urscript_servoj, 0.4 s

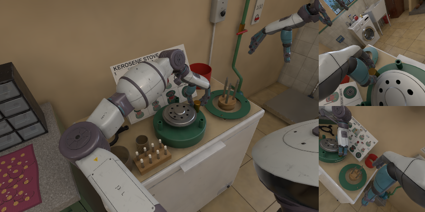R joints 37 104 31 111 110 -76 9, 595 -438 323, -1 0 -100, 94 34 -1, 119, tips 21 -14 152, 30 130 154, 6 130 155. L joints 131 21 -81 91 117 -71 -40, 679 -147 130, 1 0 -100, 33 95 0, 26, tips 21 -35 153, 33 -81 155, 9 -81 155. Torso joints 273. Camera 143 308 720, 68 -33 -66, -48 -88 -5
servoj([0.6446, 1.8164, 0.5336, 1.9380, 1.9191, -1.3313, 0.1642]) # right
rq_move(0) # right
set_thumb([0.021, -0.014, 0.152]) # right
set_index([0.030, 0.130, 0.154]) # right
set_middle([0.006, 0.130, 0.155]) # right
servoj([2.2868, 0.3724, -1.4192, 1.5948, 2.0441, -1.2395, -0.7023]) # left
rq_move(199) # left
set_thumb([0.021, -0.035, 0.153]) # left
set_index([0.033, -0.081, 0.155]) # left
set_middle([0.009, -0.081, 0.155]) # left
set_torso([0.273])

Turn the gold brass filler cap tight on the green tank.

servoj([0.6437, 1.8148, 0.5327, 1.9384, 1.9186, -1.3305, 0.1641]) # right
servoj([2.2558, 0.2972, -1.3787, 1.4723, 2.1373, -1.4261, -0.9851]) # left
rq_move(230) # left
set_thumb([0.020, -0.049, 0.149]) # left
set_index([0.032, -0.075, 0.153]) # left
set_middle([0.009, -0.074, 0.152]) # left
